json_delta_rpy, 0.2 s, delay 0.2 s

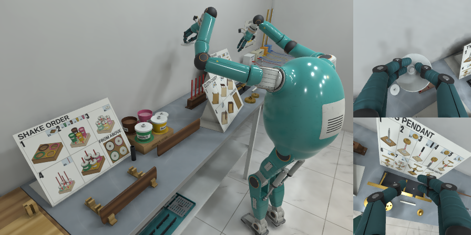R 615 -91 332, 46 15 -87, 71 -65 26, 22, tips 0 -21 146, 12 19 146, -12 19 146. L 576 378 441, 70 19 -69, 3 -97 -24, 11, tips 0 14 145, 12 -9 145, -12 -18 147. Base. Camera -761 1157 722, 78 -41 -48, -46 -89 0

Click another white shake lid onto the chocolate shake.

{"right": {"grip": 0.17}, "left": {"grip": 0.00}, "base": {"forward": -5.0, "left": 33.3, "turn_left": 2.1}}
